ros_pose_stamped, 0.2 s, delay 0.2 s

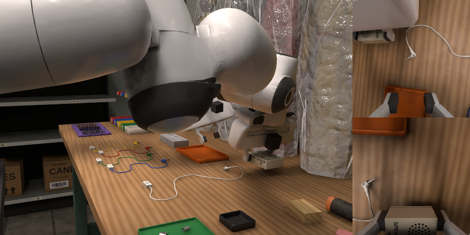R 805 -105 825, 0 27 -96, 100 -1 -1, 60. L 714 1 867, 17 -37 -91, -98 0 -19, 36. Camera 208 -784 1063, 45 88 -15, 89 -45 0
right_pose: {position: {x: 0.8053, y: -0.1046, z: 0.8248}, orientation: {x: -0.704, y: -0.697, z: -0.096, w: 0.100}}
right_gripper: {position: 0.0598}
left_pose: {position: {x: 0.7142, y: 0.0009, z: 0.8669}, orientation: {x: 0.678, y: -0.704, z: 0.199, w: 0.070}}
left_gripper: {position: 0.0355}

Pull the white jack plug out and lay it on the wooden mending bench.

right_pose: {position: {x: 0.8071, y: -0.0716, z: 0.7981}, orientation: {x: -0.706, y: -0.699, z: -0.079, w: 0.076}}
right_gripper: {position: 0.0798}
left_pose: {position: {x: 0.7046, y: 0.0549, z: 0.8803}, orientation: {x: 0.678, y: -0.705, z: 0.196, w: 0.073}}
